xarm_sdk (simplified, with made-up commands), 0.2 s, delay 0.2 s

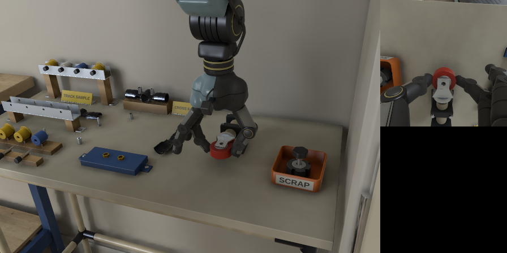R 699 0 58, 0 0 -100, -56 83 0, 44, tips 0 -34 176, 30 95 177, 0 33 178, -30 95 177. Camera 272 -558 500, 46 74 -49, 83 -56 -6
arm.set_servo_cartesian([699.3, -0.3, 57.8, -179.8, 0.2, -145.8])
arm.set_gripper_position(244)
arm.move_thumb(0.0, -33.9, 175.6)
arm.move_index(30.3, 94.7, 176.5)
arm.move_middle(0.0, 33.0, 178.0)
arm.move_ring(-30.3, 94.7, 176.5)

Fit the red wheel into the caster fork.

arm.set_servo_cartesian([699.3, -0.4, 58.0, -179.8, 0.2, -145.8])
arm.set_gripper_position(266)
arm.move_thumb(0.0, -35.8, 175.8)
arm.move_index(30.3, 94.6, 176.6)
arm.move_middle(0.0, 34.3, 178.1)
arm.move_ring(-30.3, 94.3, 176.7)
